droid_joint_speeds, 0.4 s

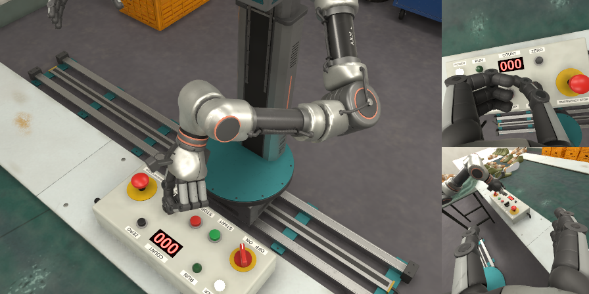R joints 37 38 -16 127 -106 74 -88, 495 -103 372, 48 76 -44, 82 -57 -8, 126, tips 0 -75 145, 23 74 147, 0 74 147, -23 74 147. L joints 44 40 -31 94 -139 87 -79, 669 311 156, 48 2 -88, -21 -97 -13, 0, tips 0 0 146, 23 -11 108, 0 -11 108, -23 -11 108. Torso joints 729. Camera 998 730 920, -51 -43 -74, -64 77 -1

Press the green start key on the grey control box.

[0.00, 0.00, 0.00, 0.00, 0.00, 0.00, 0.00, 0.00, 0.000, 0.000, 0.000, 0.000, 0.000, 0.000, 0.000, 0.000, 0.000, 0.000, 0.000, 0.000, -0.32, 0.28, 0.24, 0.19, 0.00, 0.02, 0.49, 1.00, 0.000, -0.002, -0.003, 0.000, 0.000, 0.000, 0.000, 0.000, 0.000, 0.000, 0.000, 0.000, 0.000]
